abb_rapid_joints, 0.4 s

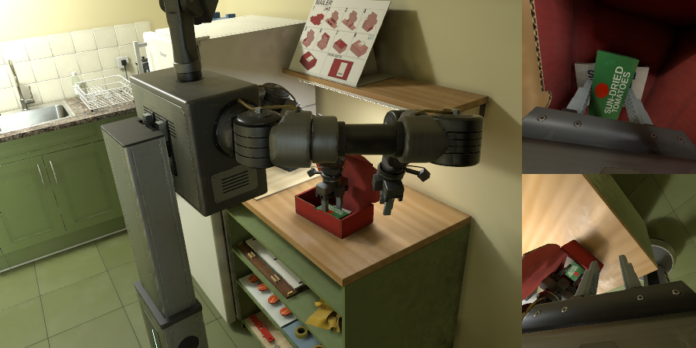R joints 87 43 -101 113 -62 -9 11, 500 -218 176, 14 25 -96, -53 -80 -28, 35. L joints 76 0 -111 66 -65 -5 70, 528 43 29, 0 0 -100, 100 4 0, 55. Torso joints 894. Base. Camera -369 -975 843, 47 77 -43, 83 -55 -8
T_ROB_R: MoveAbsJ [87.3,43.0,-101.3,112.6,-62.1,-8.8,10.5], vmax, fine, tool0;
T_ROB_R: g_MoveTo 34.7;
T_ROB_L: MoveAbsJ [75.5,0.2,-110.8,66.1,-65.3,-5.0,69.8], vmax, fine, tool0;
T_ROB_L: g_MoveTo 54.6;
Set_torso [894.3];
Set_base [0.0,0.0,0.0];

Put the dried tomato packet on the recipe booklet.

T_ROB_L: MoveAbsJ [75.5,0.2,-110.8,66.3,-65.3,-5.1,70.0], vmax, fine, tool0;
T_ROB_L: g_MoveTo 69.6;
